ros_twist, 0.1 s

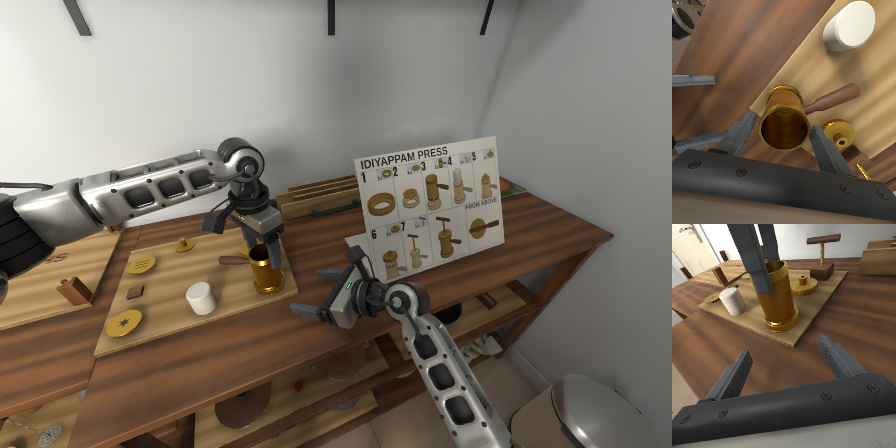R 447 111 54, 31 86 -40, 94 -34 0, 88. L 485 218 111, 0 0 -100, 54 84 0, 72. Base. Camera 126 12 482, 79 11 -61, 14 -99 0

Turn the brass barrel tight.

right_twist: {linear: {x: 0.000, y: 0.000, z: 0.000}, angular: {x: 0.00, y: 0.00, z: 0.00}}
right_gripper: {position: 0.088}
left_twist: {linear: {x: 0.000, y: 0.000, z: 0.000}, angular: {x: 0.00, y: 0.01, z: 0.09}}
left_gripper: {position: 0.072}
cmd_vel: {linear: {x: 0.000, y: 0.000}, angular: {z: 0.00}}
